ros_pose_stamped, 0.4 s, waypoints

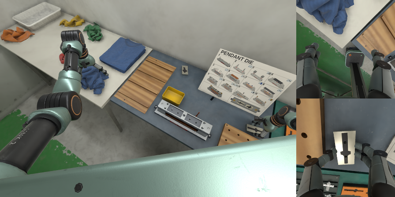R 263 -694 19, 1 0 -100, 88 -47 1, 40, tips 0 -29 145, 12 28 146, -12 28 146. L 657 236 219, 0 0 -100, 0 -100 0, 126, tips 0 75 145, 12 -74 147, -12 -74 147. Base. Camera 120 -12 807, 50 -7 -87, -14 -99 0
right_pose: {position: {x: 0.2634, y: -0.6940, z: 0.0188}, orientation: {x: 0.856, y: 0.517, z: 0.002, w: 0.003}}
right_gripper: {position: 0.0400}
right_thumb: {thumb_x: 0.0000, thumb_y: -0.0291, thumb_z: 0.1451}
right_index: {index_x: 0.0115, index_y: 0.0281, index_z: 0.1461}
right_middle: {middle_x: -0.0115, middle_y: 0.0279, middle_z: 0.1461}
left_pose: {position: {x: 0.6574, y: 0.2360, z: 0.2187}, orientation: {x: -1.000, y: 0.000, z: 0.001, w: 0.001}}
left_gripper: {position: 0.1261}
left_thumb: {thumb_x: 0.0000, thumb_y: 0.0751, thumb_z: 0.1454}
left_index: {index_x: 0.0115, index_y: -0.0741, index_z: 0.1465}
left_middle: {middle_x: -0.0115, middle_y: -0.0741, middle_z: 0.1465}
base: {forward: 0.0000, left: 0.0000, turn_left: 0.000}

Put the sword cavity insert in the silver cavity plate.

right_pose: {position: {x: 0.2747, y: -0.6769, z: 0.0616}, orientation: {x: 0.838, y: 0.546, z: 0.003, w: 0.008}}
right_gripper: {position: 0.0253}
right_thumb: {thumb_x: 0.0000, thumb_y: -0.0037, thumb_z: 0.1363}
right_index: {index_x: 0.0115, index_y: 0.0081, index_z: 0.1401}
right_middle: {middle_x: -0.0115, middle_y: 0.0080, middle_z: 0.1400}
left_pose: {position: {x: 0.6575, y: 0.2364, z: 0.2185}, orientation: {x: -1.000, y: 0.000, z: 0.001, w: 0.001}}
